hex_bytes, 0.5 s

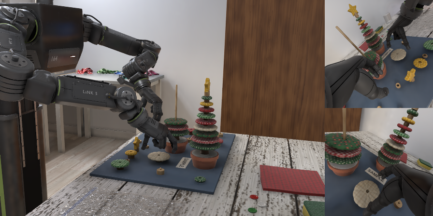R -8 348 997, 5 94 33, 99 -1 -13, 81, tips 12 -8 104, 19 86 105, 5 86 105, -8 34 56, -18 33 51. L -44 303 1163, -8 98 -17, -82 3 57, 31, tips 13 -17 104, 20 -61 105, 6 -61 106, -8 -34 55, -18 -33 50. Base. Camera 409, 0 22 98, 100 -1 0

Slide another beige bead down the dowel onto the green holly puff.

7F77FF7FF80080080000080080080080080080080080080080080080080080080088A800A087E577F867B078007EB7FE7F37FC800800837800800800800800800800800800800
